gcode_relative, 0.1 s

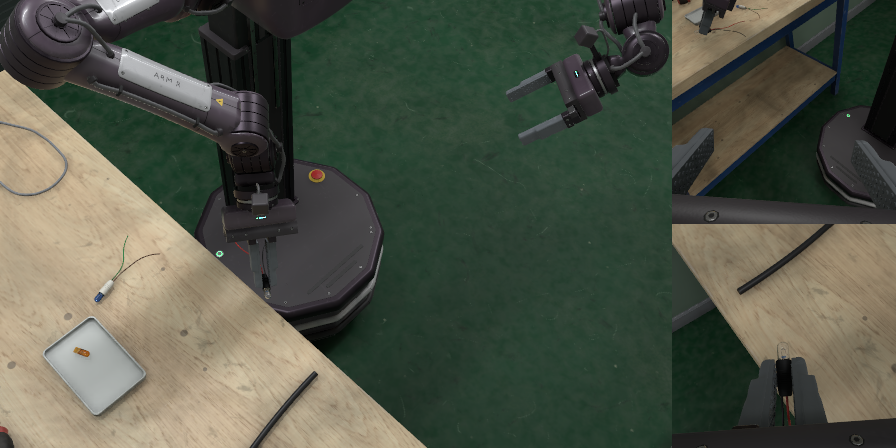R 377 -402 95, 51 -40 -76, -54 -84 8, 12. L 506 64 218, -51 -65 -56, -67 71 -20, 110. Camera 854 -784 1142, -37 42 -83, 72 69 3

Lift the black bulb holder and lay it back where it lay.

T1 G91 G1 X-5.2 Y-12.8 Z-3.6 A0.6 B-0.2 C-4.0 S0.0
